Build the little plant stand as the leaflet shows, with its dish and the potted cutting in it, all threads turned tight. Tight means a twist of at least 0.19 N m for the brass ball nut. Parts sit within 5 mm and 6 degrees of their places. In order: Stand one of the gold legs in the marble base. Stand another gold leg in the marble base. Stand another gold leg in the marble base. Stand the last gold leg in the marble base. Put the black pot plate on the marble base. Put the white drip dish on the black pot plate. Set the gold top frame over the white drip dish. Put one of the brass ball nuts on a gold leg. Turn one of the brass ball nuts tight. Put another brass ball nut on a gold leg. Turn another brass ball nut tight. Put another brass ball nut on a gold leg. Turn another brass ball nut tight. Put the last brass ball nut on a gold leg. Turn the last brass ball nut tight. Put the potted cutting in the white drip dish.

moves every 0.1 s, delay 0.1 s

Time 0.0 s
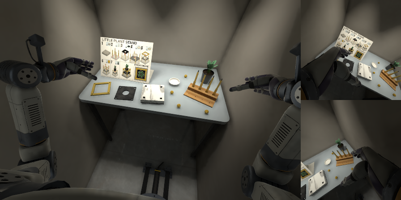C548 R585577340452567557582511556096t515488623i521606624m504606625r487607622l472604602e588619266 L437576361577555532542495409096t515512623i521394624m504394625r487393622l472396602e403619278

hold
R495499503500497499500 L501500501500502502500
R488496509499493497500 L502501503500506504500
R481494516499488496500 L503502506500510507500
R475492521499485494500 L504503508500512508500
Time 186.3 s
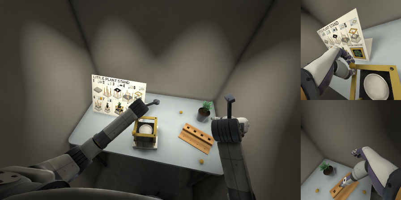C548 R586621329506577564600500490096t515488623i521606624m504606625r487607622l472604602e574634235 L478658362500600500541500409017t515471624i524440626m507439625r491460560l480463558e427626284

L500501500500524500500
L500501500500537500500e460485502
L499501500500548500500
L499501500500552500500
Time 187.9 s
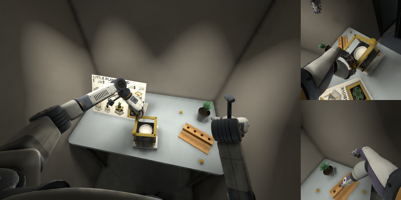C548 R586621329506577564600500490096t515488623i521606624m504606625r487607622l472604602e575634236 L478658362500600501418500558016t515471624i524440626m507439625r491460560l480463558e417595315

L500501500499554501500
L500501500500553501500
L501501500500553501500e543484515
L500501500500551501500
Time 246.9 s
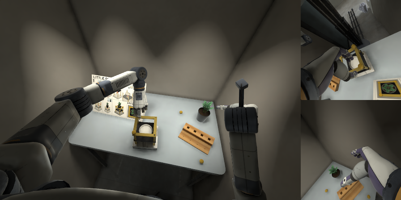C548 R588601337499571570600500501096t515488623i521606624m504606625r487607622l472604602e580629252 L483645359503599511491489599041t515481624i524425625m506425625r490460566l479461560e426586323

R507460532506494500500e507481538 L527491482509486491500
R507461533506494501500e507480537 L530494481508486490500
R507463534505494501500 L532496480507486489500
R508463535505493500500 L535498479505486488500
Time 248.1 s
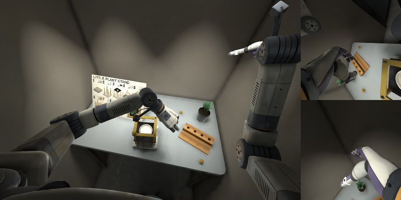C548 R595561373480558579597500524096t515488623i521606624m504606625r487607622l472604602e585605285 L529644333530590531430498571041t515481624i524425625m506425625r490460566l479461560e426607309

L542512477489486494500
L541513478489486496500
L540514478489486499500
L539515479489486501500
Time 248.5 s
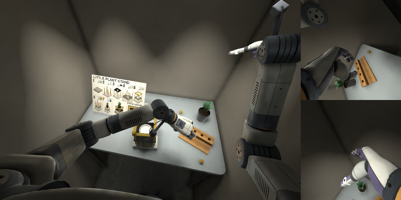C548 R595561373480557580597500524096t515488623i521606624m504606625r487607622l472604602e585605285 L545649325531592524418513557041t515481624i524425625m506425625r490460566l479461560e435613305

L538516480489486503500
L536517481489486505500
L534517482490486506500
L531519484491486507500
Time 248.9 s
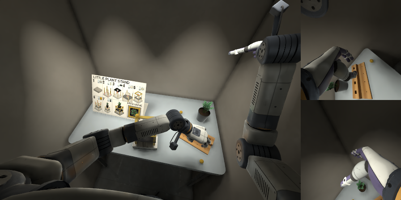C548 R595561373480557580597500524096t515488623i521606624m504606625r487607622l472604602e585605285 L562656315521597512407516533041t515481624i524425625m506425625r490460566l479461560e454619298

L530521485492486509500e536498492
L526523487493486510500e532490501
L522524490494487509500e529487504
L514524493496489507500e522490504
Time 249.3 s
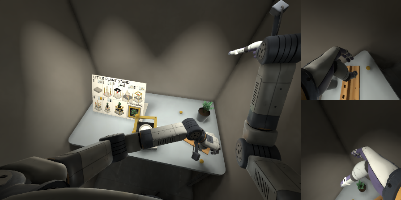C548 R595561373480557580597500524096t515488623i521606624m504606625r487607622l472604602e585605285 L574666308506600503401506512041t515481624i524425625m506425625r490460566l479461560e468616297

L507519497498492505500e514493503
L502511499499495503500e507496502
hold
hold
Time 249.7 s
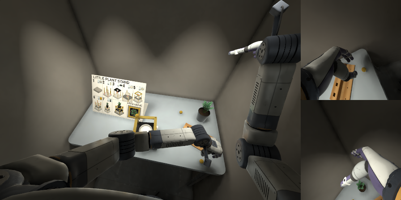C548 R595561373480557580597500524096t515488623i521606624m504606625r487607622l472604602e585605285 L576673307499600500400499502041t515481624i524425625m506425625r490460566l479461560e472614298

L500500500
R501501500
R501505500e500505499 L501505500e500505500
R500512500e500512500 L500512500e500512500
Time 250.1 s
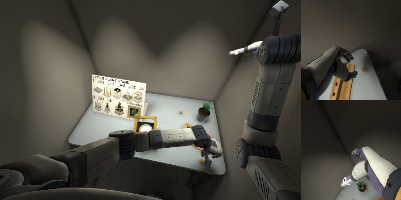C548 R595561373480557580597500524096t515488623i521606624m504606625r487607622l472604602e585605285 L577673307500600500400500501041t515481624i524425625m506425625r490460566l479461560e472614298

R500520500e500520499 L500520500e500519500
R500526501e499524498 L500526500e500522499
R500527501e499525497 L500527500e500523498
R500523500e500522499 L500523500e500522499
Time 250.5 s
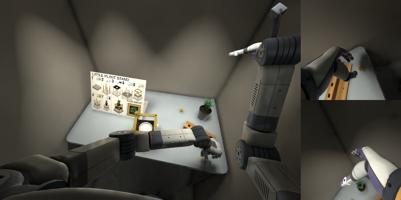C548 R595563373480557579597500524096t515488623i521606624m504606625r487607622l472604602e585605284 L577674307499600500400499502041t515481624i524425625m506425625r490460566l479461560e473613297

R500520499e500520500 L501519500e500521500
R500520499e500521501 L500519500e500521500
R500517500e500518503 L500517500e499521502
R500509501e501511504 L500510500e498514502
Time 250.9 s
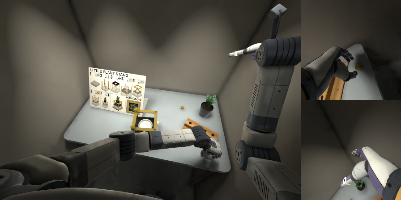C548 R595563373480557580597500524096t515488623i521606624m504606625r487607622l472604602e585605284 L577674307500600500400500502041t515481624i524425625m506425625r490460566l479461560e473613297

hold
hold
hold
hold
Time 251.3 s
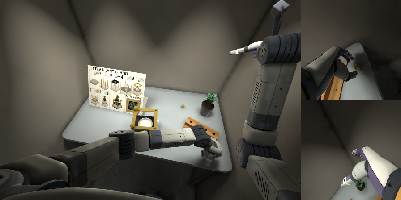C548 R595561373480557580597500524096t515488623i521606624m504606625r487607622l472604602e585605285 L577673307500600500400500501041t515481624i524425625m506425625r490460566l479461560e472614298

L500510500e501498502
L500519500e503496504
L500521500e504495504
L500517500e504494504
